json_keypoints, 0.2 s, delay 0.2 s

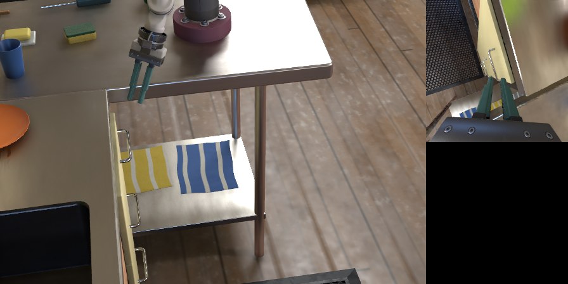R 336 -251 251, 19 -37 -91, -46 -85 26, 16. Camera 1804 -390 1245, -77 17 -62, 25 97 -3
{"arm": {"points": [313.6, -206.1, 359.9, 343.9, -235.5, 246.2, 327.7, -265.8, 255.2]}}

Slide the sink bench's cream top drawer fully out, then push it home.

{"arm": {"points": [320.9, -218.6, 314.6, 351.7, -243.6, 200.0, 345.3, -276.8, 211.0]}}
